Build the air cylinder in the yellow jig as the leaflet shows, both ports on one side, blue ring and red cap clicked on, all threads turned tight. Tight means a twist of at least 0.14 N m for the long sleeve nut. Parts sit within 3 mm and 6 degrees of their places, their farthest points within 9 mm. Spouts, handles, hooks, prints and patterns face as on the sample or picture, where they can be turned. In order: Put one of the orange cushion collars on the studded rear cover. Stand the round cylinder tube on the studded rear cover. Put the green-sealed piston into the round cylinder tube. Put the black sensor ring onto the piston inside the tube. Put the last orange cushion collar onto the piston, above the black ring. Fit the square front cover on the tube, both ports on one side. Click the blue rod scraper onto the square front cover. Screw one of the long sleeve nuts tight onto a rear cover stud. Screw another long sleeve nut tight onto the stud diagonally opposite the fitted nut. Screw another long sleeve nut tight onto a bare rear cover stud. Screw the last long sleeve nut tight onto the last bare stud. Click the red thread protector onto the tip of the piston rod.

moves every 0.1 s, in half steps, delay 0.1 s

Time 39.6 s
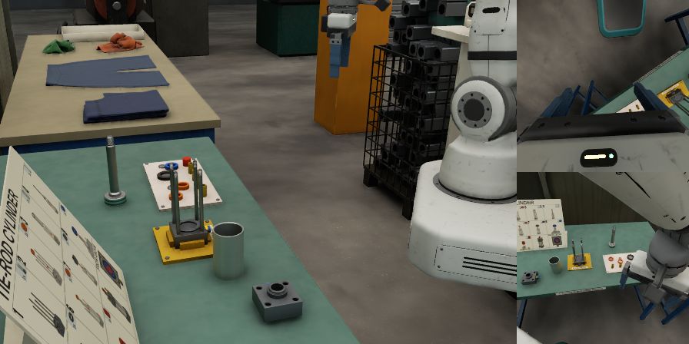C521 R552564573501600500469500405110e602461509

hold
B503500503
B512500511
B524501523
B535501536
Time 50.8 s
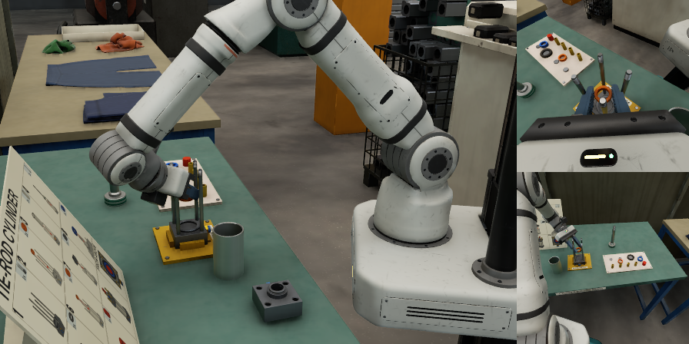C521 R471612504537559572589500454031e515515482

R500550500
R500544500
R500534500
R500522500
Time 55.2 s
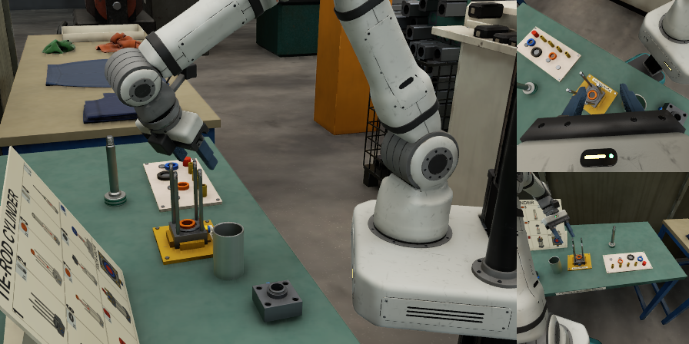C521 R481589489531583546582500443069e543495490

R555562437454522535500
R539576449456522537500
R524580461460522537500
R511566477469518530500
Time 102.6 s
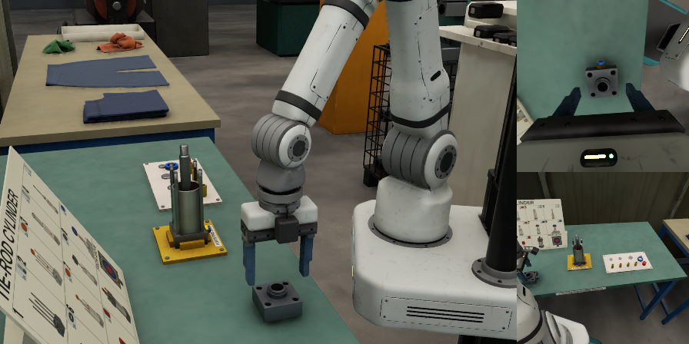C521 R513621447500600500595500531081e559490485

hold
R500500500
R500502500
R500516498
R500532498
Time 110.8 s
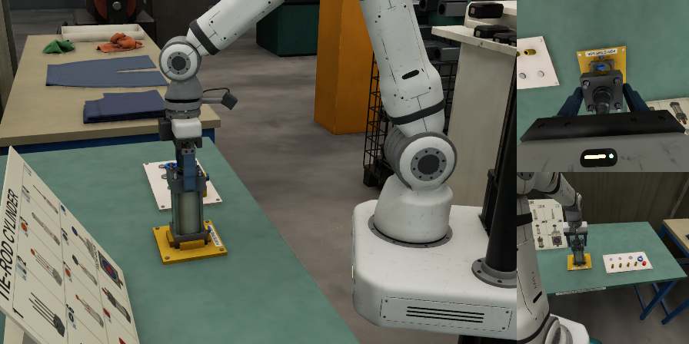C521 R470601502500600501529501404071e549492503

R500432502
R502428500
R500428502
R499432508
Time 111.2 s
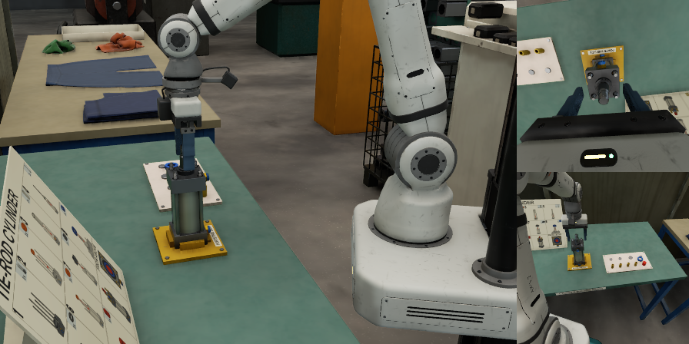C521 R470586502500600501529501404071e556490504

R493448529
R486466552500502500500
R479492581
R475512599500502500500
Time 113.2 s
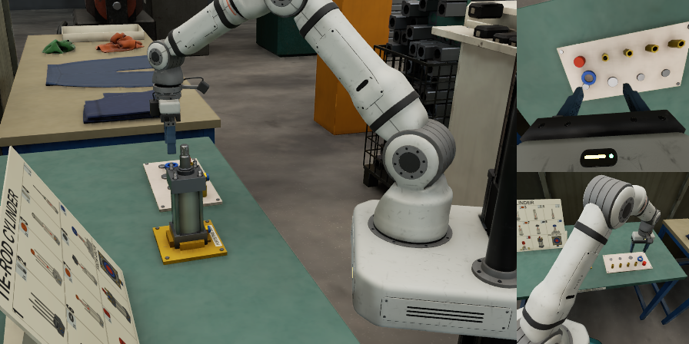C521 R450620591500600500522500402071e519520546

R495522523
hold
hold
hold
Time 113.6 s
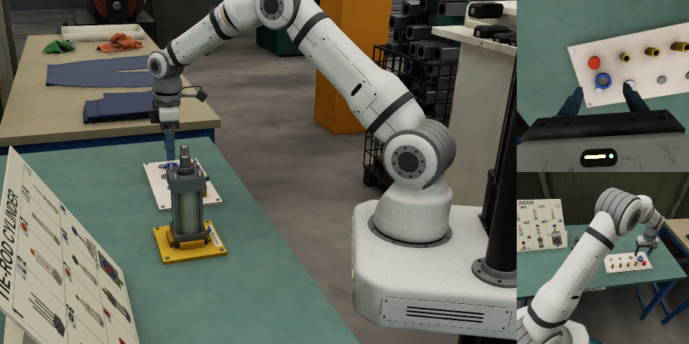C521 R449624595500600499521499402071e517523548

hold
R500500500500502500476
hold
hold
hold
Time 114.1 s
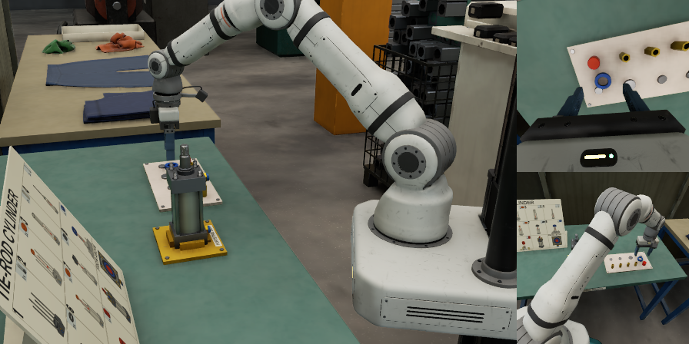C521 R449624595500600499521499402061e517523548

hold
hold
hold
R504508500
R504518500502500500500
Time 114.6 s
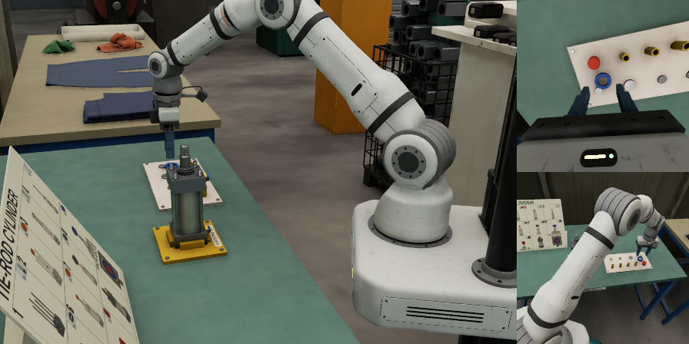C521 R449624595500600499521499402047e517523548

R504530500
R502536500
R502536500
R502528500
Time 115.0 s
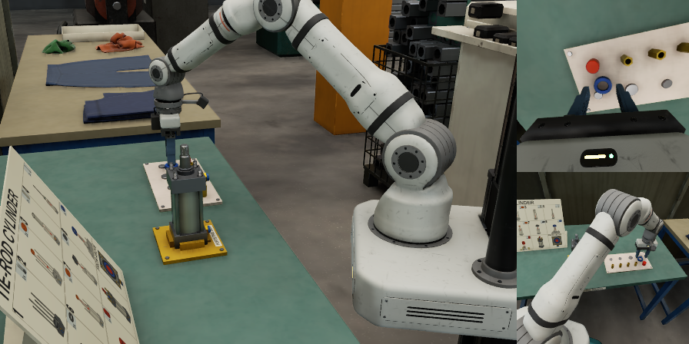C521 R450630595500600500521500402047e516525549

R500516500
hold
hold
hold
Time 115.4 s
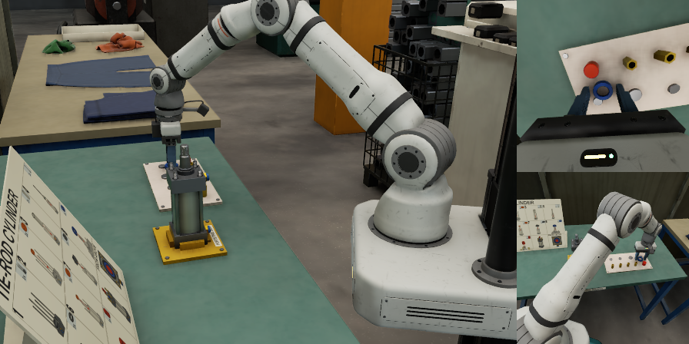C521 R450633595500600500521500402047e515526549

R500498500500500500478
hold
hold
hold
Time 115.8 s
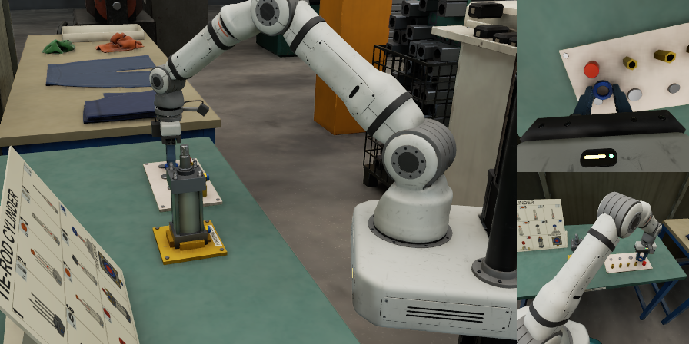C521 R450633595500600500521500402034e515526549

R502498500
R502484500
R502470496
R504458481
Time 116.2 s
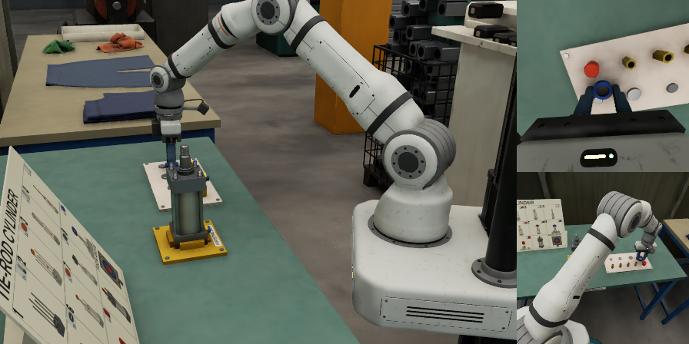C521 R450630595500600500521500402034e516525548

R510454461
R515444436500498498500
R519436419
R520434409500498500500
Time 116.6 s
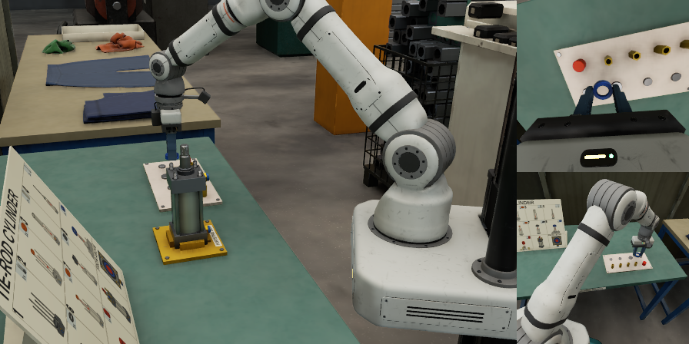C521 R452620584500600501522500402034e521515541

R522436407498498500500
R522438407498496500500
R524438407
R523440405500498498500
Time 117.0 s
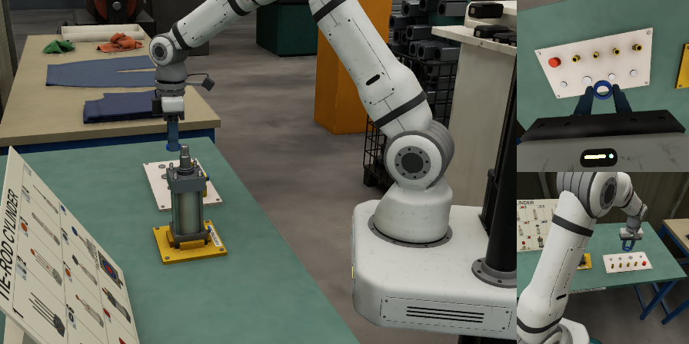C521 R456607565500600500523500403034e530504529

R523440403500498498500
R523442403
R523442403498496500500
R523444403
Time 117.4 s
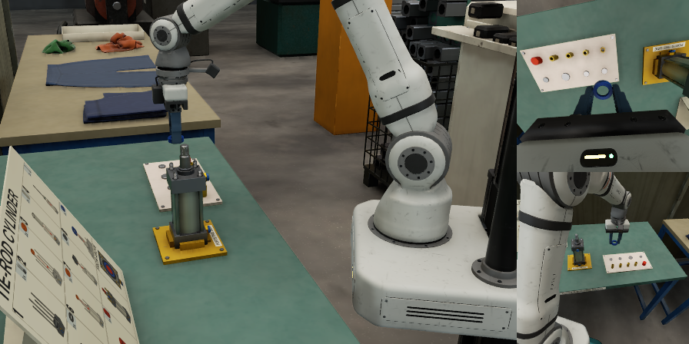C521 R461594543500600501525501403034e540496518

R523446403
R523448401500498498500
R525450401500496498500
R525454399
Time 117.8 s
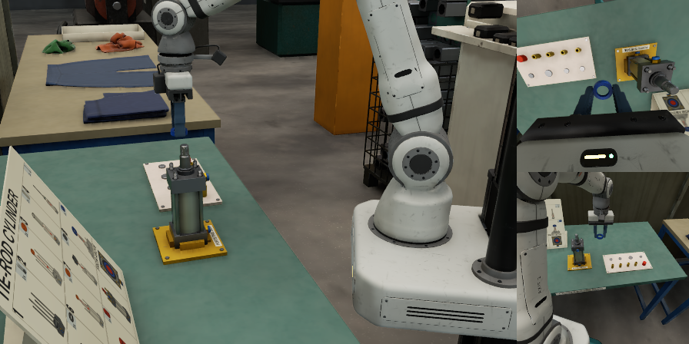C521 R466584523500600501527501404034e550491510

R525458399498498500500
R523468403498498500500
R520482413
R513500440498498500500
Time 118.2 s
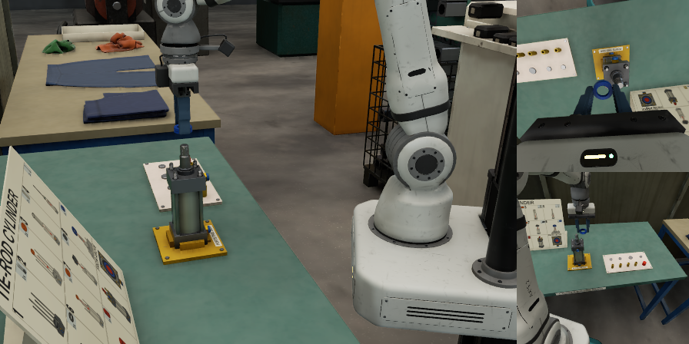C521 R470578506500600501528501404034e558489504

R506514465
R502516486
hold
hold
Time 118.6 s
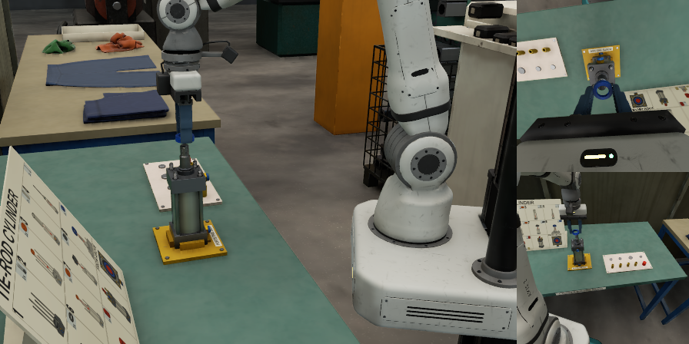C521 R470580501500600500529500404034e558489504

hold
hold
R498502502
R498508504
R498518504
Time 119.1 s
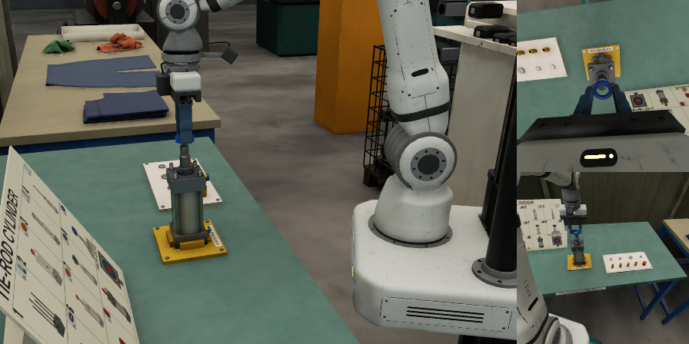C521 R470581502500600500528500404034e558489504

R498526502
R500530502
R500532502
R500530500
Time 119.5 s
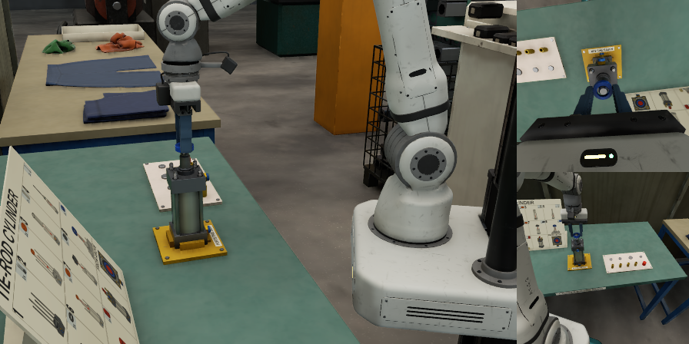C521 R470587502500600500529500404034e555490504

R500530500
R500528500
R500528502
R500532502
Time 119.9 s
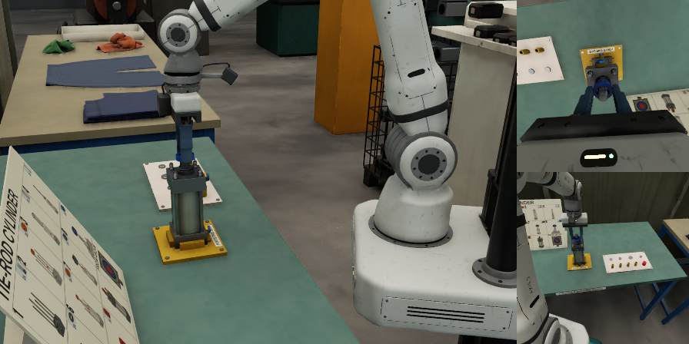C521 R470592502500600500529500404034e553490504

R500522502
R500518502
R500518502
R500518502
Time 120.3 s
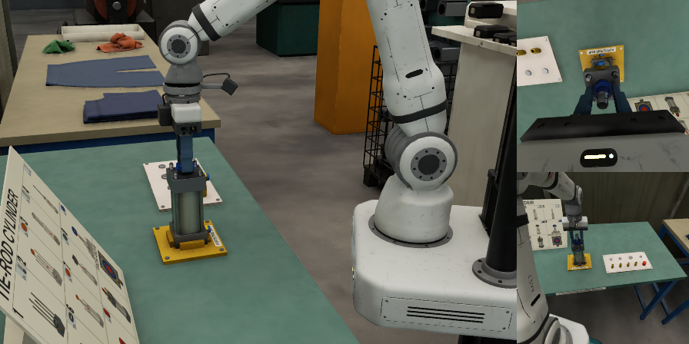C521 R470595502499600500528500404034e552491504

R500516502
R500510502
R500504502
hold
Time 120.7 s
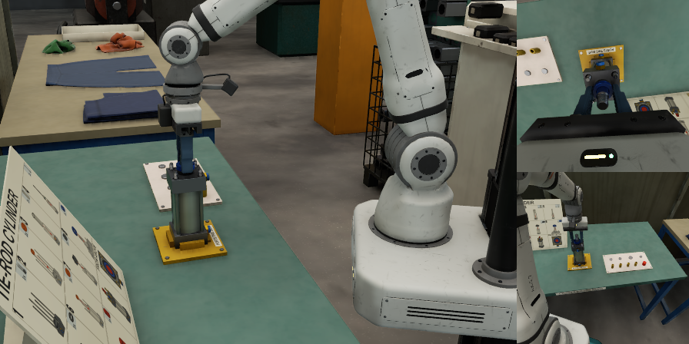C521 R470595502499600500528500404034e552491504

hold
R500500500500500500500
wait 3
R500500500500500500510
R500500500500500500508
hold
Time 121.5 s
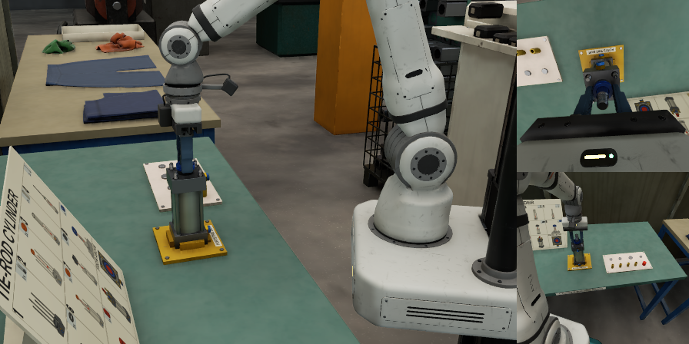C521 R470595502499600500528500404041e552491503

hold
hold
hold
R500478502500500498500
R500456502
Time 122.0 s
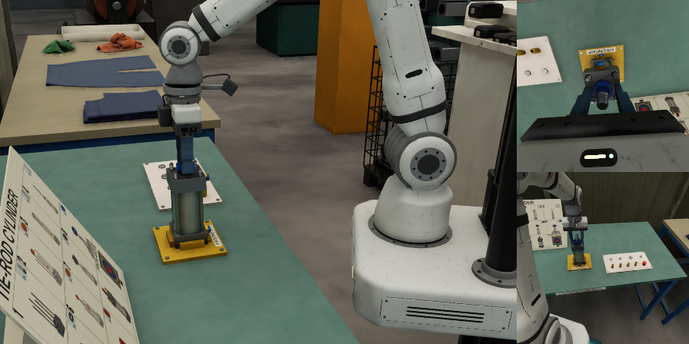C521 R470594502500600500528500404042e553491504

R500436502500496500500
R502432504500492500500
R502436514500486500500
R501450528500478500500
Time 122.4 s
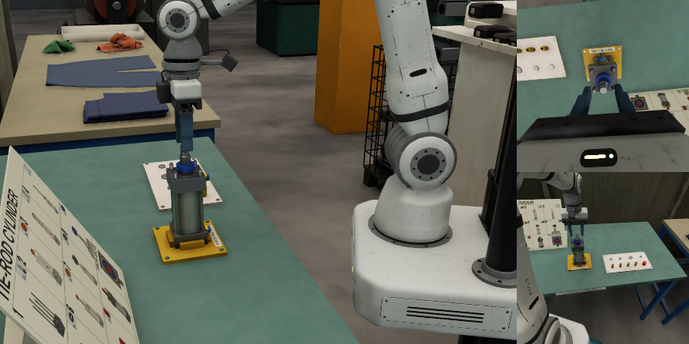C521 R470581503500600500533500406042e558489504

R502478550502470500500
R504504570502466500500
R506534586500460500500
R504552592500456500500
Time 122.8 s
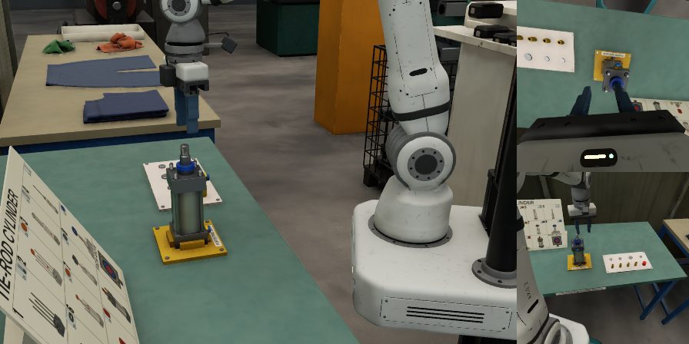C521 R471580516500600500554500416042e558489507

R504564592502452500500
R504570586502452500500
R505576582502452500500
R505580580502452500500
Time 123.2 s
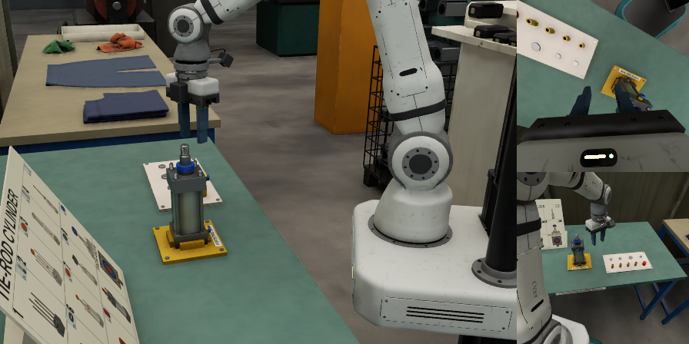C521 R472594534501600500579499438042e551491512

R505584576502452502500
R504586572502452502500
R503588564502452500500
R502588554502456500500
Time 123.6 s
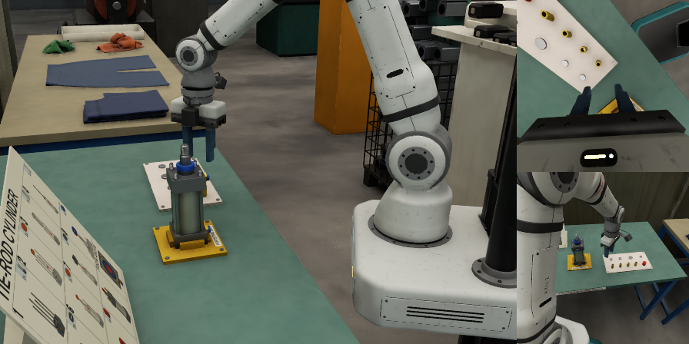C521 R473612548501600501595500468042e542496520

R500574534500464500500
R502554518500474502500
R501528506
hold
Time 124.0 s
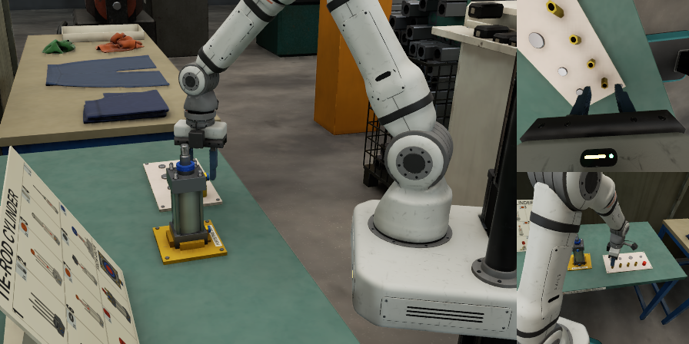C521 R474624553500600500599500486042e535500525

hold
R500498500
hold
R502504500500504500481
R504512500500512500500
R506520497500514500500
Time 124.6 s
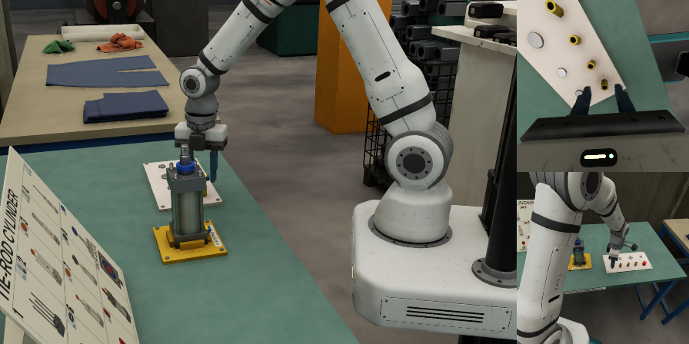C521 R474625553500600501599500483036e535500525

R504522500
R502516500
R500508500
hold
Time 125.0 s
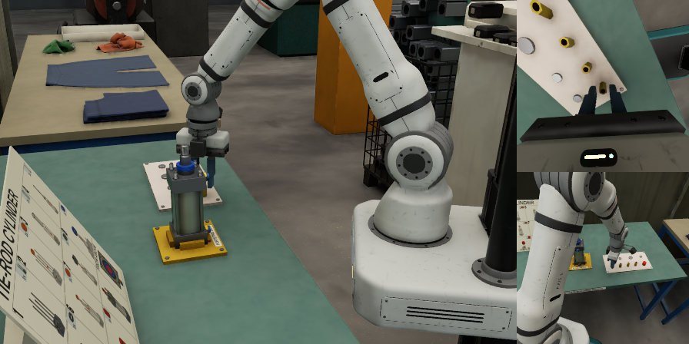C521 R474628553500600501598500479023e533501526

hold
hold
R500500500500500500484
hold
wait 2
